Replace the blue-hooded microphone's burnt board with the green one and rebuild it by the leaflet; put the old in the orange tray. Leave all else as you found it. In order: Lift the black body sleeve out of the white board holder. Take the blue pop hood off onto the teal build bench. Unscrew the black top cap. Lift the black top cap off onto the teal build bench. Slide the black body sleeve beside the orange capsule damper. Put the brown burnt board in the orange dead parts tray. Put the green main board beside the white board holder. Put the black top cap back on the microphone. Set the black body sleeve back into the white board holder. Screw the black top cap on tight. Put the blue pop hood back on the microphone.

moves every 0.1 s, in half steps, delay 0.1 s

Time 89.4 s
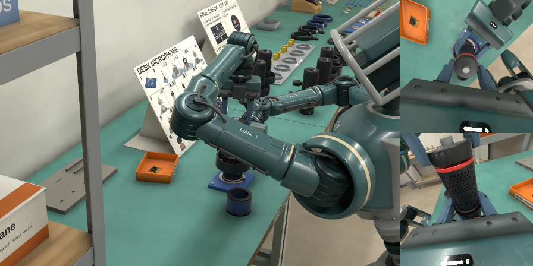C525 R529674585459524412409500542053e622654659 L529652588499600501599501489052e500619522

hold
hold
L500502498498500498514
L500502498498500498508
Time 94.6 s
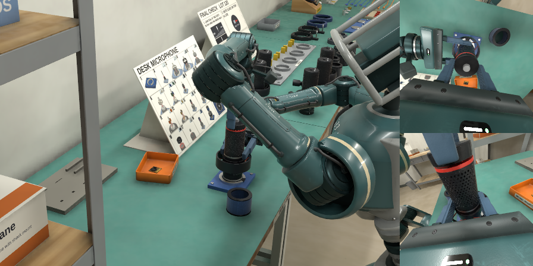C525 R529674585459524412409500542053e622654659 L529652588499600501447500415052e513593515

L500500498498614498500e480528506
L500500500500614498500
L500500500500614500500
L500500498500612498500
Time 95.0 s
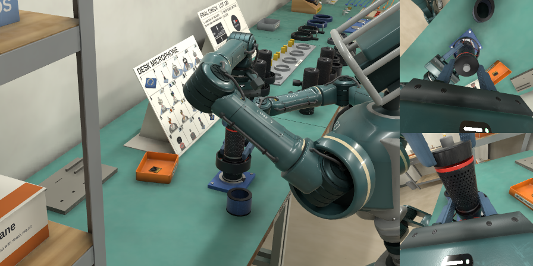C525 R529674585459524412409500542053e622654659 L529652588499600500401499483052e508600516

L500500498500612498500e486524505
L500500498500614498500
L500500500498614498500
L500500500498614498500
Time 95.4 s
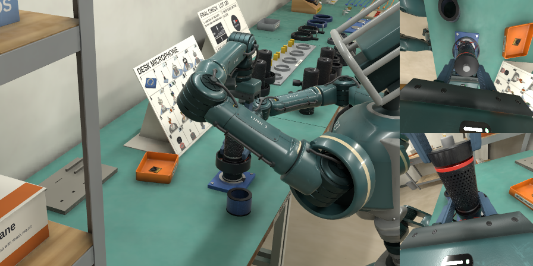C525 R529674585459524412409500542053e622654659 L529652588499600501421499561052e505605517

L500500498498612498500e491520509
L500500498498614498500
L500500498498614500500
L500500498498614500500
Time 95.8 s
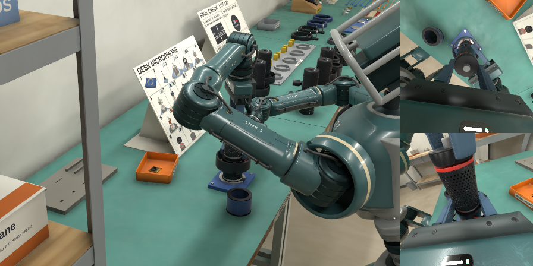C525 R529674585459524412409501542053e622654659 L529652588500600501493499600052e502611519

L498498500498612500500e495520510
L498498500498612500500e499510508
L498498500498614502500e502496504
L500498500498614502500
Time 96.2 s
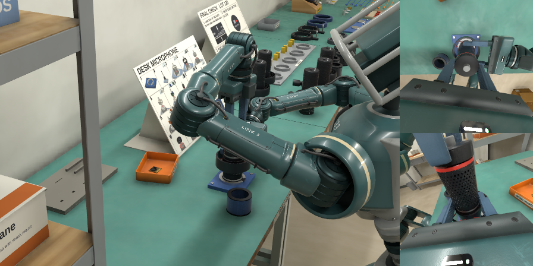C525 R529674586459524412409501542053e622654659 L529652588501600501569499573052e501615520

L500498500498614502500e499510508
L498498500498614502500
L498498500500606502500
L498498500500566502500
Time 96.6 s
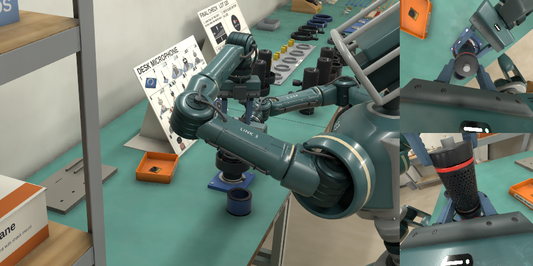C525 R529674586459524412409500543053e622654659 L529652588501600500600499498052e500618521

L500498500500526502500
hold
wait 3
L500496502
hold
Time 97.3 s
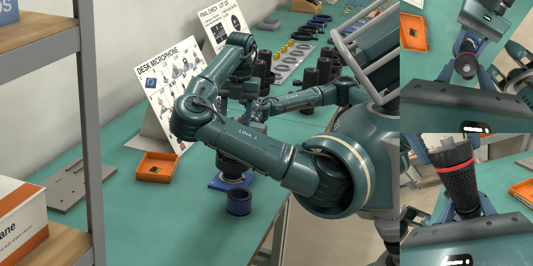C525 R529674586459524412409500543053e622654659 L529652588500600500598500478052e500620522

hold
hold
L500496500502500500514
L500496500502500500509
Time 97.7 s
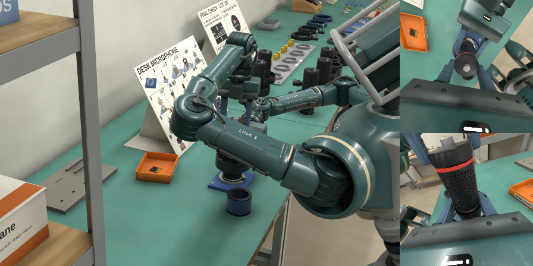C525 R529674586459524412409500542053e622654659 L529652588500600500598500478052e500619523

hold
hold
L498502500500474500500e504488498
L500500500500430500500
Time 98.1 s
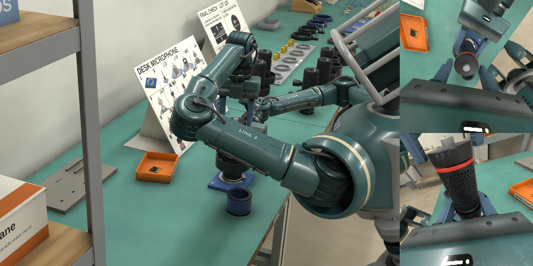C525 R529674586459524412409500542053e622654659 L529651588500600501598500480061e500618522

L500500500500400500500
L500500500498390500500
L500500500500386500500e507474491
L500500502500386500500
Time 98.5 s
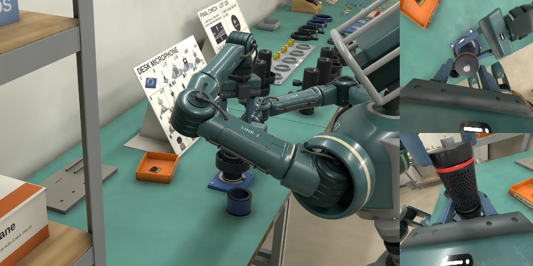C525 R529674586459524412409500542053e622654659 L529651588500600500591500540061e501616521

L500500500500386500500
L500500500500386500500e509476491
L500500500500386500500
L500500500500386500500
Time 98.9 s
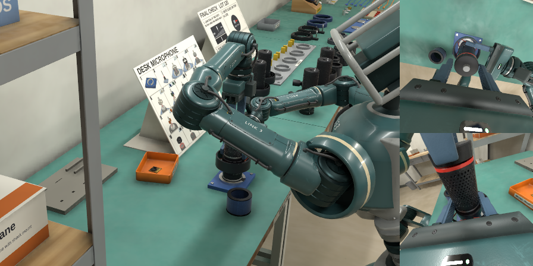C525 R529674586459524412409500542053e622654659 L529652588500600500531500595061e502610519

L500500500500388500500e511474491
L500500500500388502500
L500500500500386502500
L500500500500386500500e515474493
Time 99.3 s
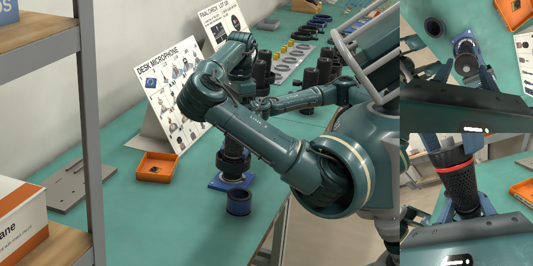C525 R529674586459524412409500542053e622654659 L529651588500600500450500587061e505605517

L500500500500388500500
L500500500500388500500
L498500500500386500500e517470493
L500500500500386500500
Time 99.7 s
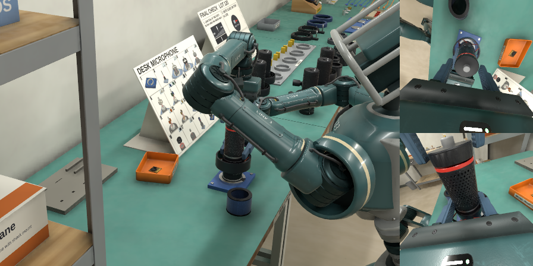C525 R529674586459524412409500542053e622654659 L529652588500600500402500521061e508600516

L500498500500388502500
L500500500500388502500e526470496
L500500500500386500500
L500500500500386500500
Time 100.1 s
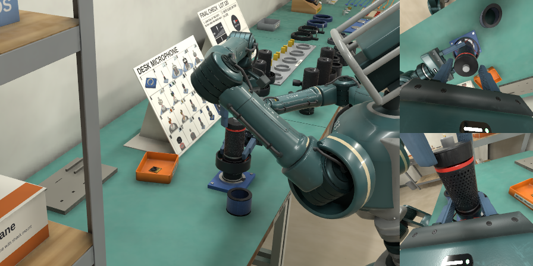C525 R529674586459524412409500542053e622654659 L529652588500600500419500442061e513593515

L500500500500386500500e532468497
L500500500500386502500
L500500500498388502500
L500500500498388500500e522480502
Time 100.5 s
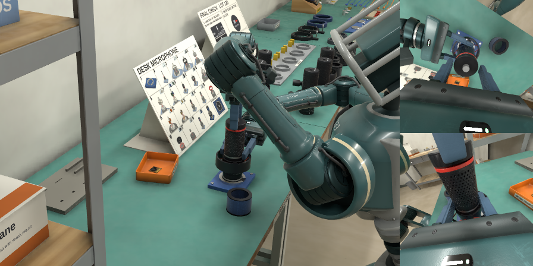C525 R529674586459524412409500542053e622654659 L529652588500600501489501401061e519587514

L498500500500388500500e516486501
L498500498500386500500e510492499
L500500500500412500500
L500502500500458500500
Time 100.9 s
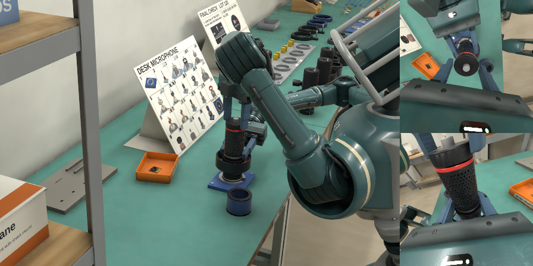C525 R529674586459524412409500542053e622654659 L529651588500600500567500425061e523583514

hold
hold
L500500500500500500460
L500500500500500500460
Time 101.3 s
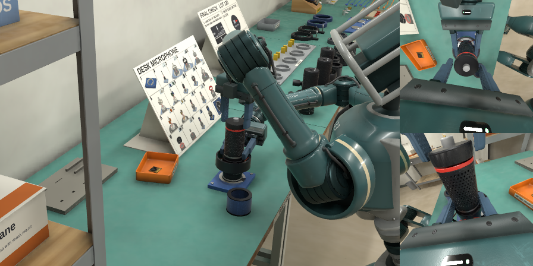C525 R529674586459524412409500542053e622654659 L529652588500600500579500439061e524582514

L500500500500500500460
L500500500500500500460
L500500500500508500490
L500500500500546500490
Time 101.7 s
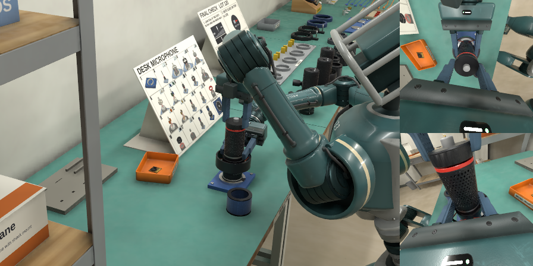C525 R529674586459524412409500542053e622654659 L529652588500600500579500439052e524582514

L500500500500588500490
L500500500500610500500
L500500500500614500500
L500500500500612498500
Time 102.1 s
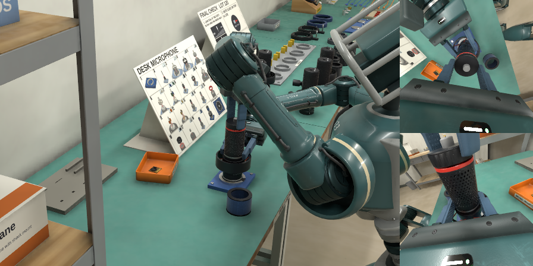C525 R529674586459524412409500542053e622654659 L529652588499600500527500404052e519587514

L500500500500612498500
L500500500500612498500
L502500500500614498500e478526504
L500498500500614498500
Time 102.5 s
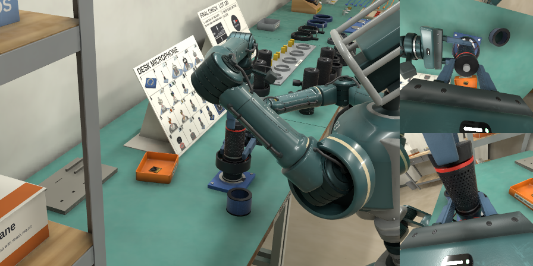C525 R529674586459524412409500542053e622654659 L529652588500600500447500415052e512594515

L500498500500612500500
L500498500500612500500
L500498500500614498500
L500498500500614498500e484524503
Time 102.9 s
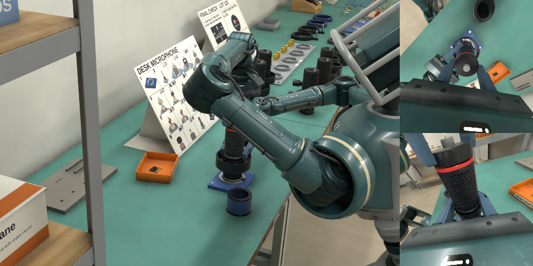C525 R529674585459524412409500542053e622654659 L529652588499600500402499482052e508600516

L500498498500614498500
L500498500500612498500
L500498500500614498500
L500498500500614498500e490522505
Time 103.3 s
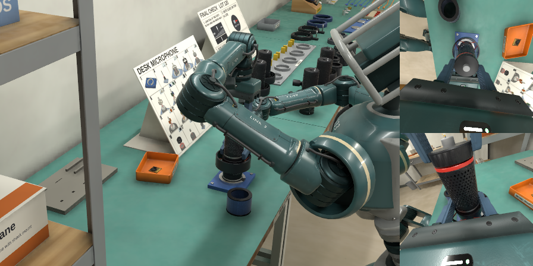C525 R529674586459524412409501543053e622654659 L529652588499600500421499561052e504606518

L502498498500614498500
L500498500498614498500
L500498500498612498500
L500498500498612498500e495518508
